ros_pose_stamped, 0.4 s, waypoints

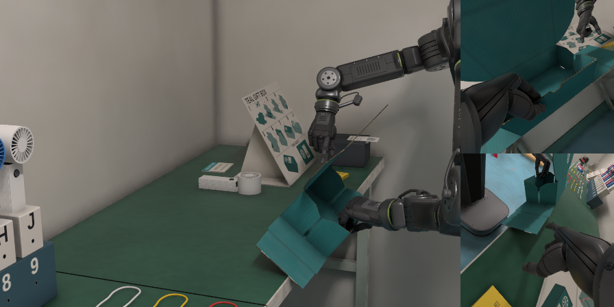R 470 -354 886, -1 -18 -98, 2 98 -18, 44, tips 19 18 105, 22 120 81, 4 30 61, -8 28 56, -17 28 52. L 321 26 830, 50 -37 -78, -80 16 -58, 0, tips 13 -32 103, 17 -41 104, 4 -40 104, -10 -38 102, -24 -40 92. Base. Camera -2 1522 1369, 36 -90 -24, -93 -37 -1
right_pose: {position: {x: 0.4698, y: -0.3536, z: 0.8857}, orientation: {x: -0.008, y: -0.996, z: 0.089, w: 0.004}}
right_gripper: {position: 0.0444}
right_thumb: {thumb_x: 0.0189, thumb_y: 0.0182, thumb_z: 0.1054}
right_index: {index_x: 0.0224, index_y: 0.1201, index_z: 0.0809}
right_middle: {middle_x: 0.0043, middle_y: 0.0303, middle_z: 0.0605}
right_ring: {ring_x: -0.0076, ring_y: 0.0276, ring_z: 0.0561}
right_little: {little_x: -0.0166, little_y: 0.0283, little_z: 0.0522}
left_pose: {position: {x: 0.3206, y: 0.0263, z: 0.8298}, orientation: {x: -0.568, y: 0.755, z: -0.315, w: 0.093}}
left_gripper: {position: 0.0000}
left_thumb: {thumb_x: 0.0135, thumb_y: -0.0323, thumb_z: 0.1033}
left_index: {index_x: 0.0170, index_y: -0.0411, index_z: 0.1037}
left_middle: {middle_x: 0.0041, middle_y: -0.0398, middle_z: 0.1043}
left_ring: {ring_x: -0.0103, ring_y: -0.0381, ring_z: 0.1015}
left_little: {little_x: -0.0237, little_y: -0.0397, little_z: 0.0919}
base: {forward: 0.0000, left: 0.0000, turn_left: 0.000}

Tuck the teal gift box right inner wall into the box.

right_pose: {position: {x: 0.4570, y: -0.3546, z: 0.8320}, orientation: {x: -0.031, y: -0.996, z: 0.085, w: 0.002}}
right_gripper: {position: 0.0446}
right_thumb: {thumb_x: 0.0191, thumb_y: 0.0188, thumb_z: 0.1053}
right_index: {index_x: 0.0224, index_y: 0.1205, index_z: 0.0808}
right_ring: {ring_x: -0.0081, ring_y: 0.0268, ring_z: 0.0568}
right_little: {little_x: -0.0158, little_y: 0.0282, little_z: 0.0526}
left_pose: {position: {x: 0.3214, y: 0.0263, z: 0.8292}, orientation: {x: -0.569, y: 0.754, z: -0.314, w: 0.092}}
left_thumb: {thumb_x: 0.0155, thumb_y: -0.0663, thumb_z: 0.0823}
left_index: {index_x: 0.0158, index_y: -0.0238, index_z: 0.0934}
left_middle: {middle_x: 0.0051, middle_y: -0.0268, middle_z: 0.0953}
left_ring: {ring_x: -0.0092, ring_y: -0.0335, ring_z: 0.0989}
left_little: {little_x: -0.0236, little_y: -0.0397, little_z: 0.0919}
